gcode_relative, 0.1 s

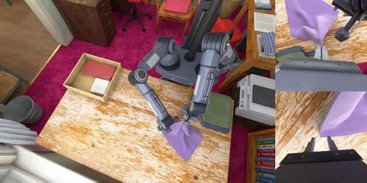R 551 -54 808, 2 2 -100, 64 77 3, 43. L 450 67 930, 0 0 -100, -35 -94 0, 3. Base. Camera 750 -135 1837, -38 -17 -91, -33 94 -4

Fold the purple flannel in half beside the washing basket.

T1 G91 G1 X-1.3 Y1.1 Z-6.4 A0.0 B-0.4 C0.4 S42.6
T2 G91 G1 X0.0 Y0.0 Z0.0 A0.0 B0.0 C0.0 S0.0
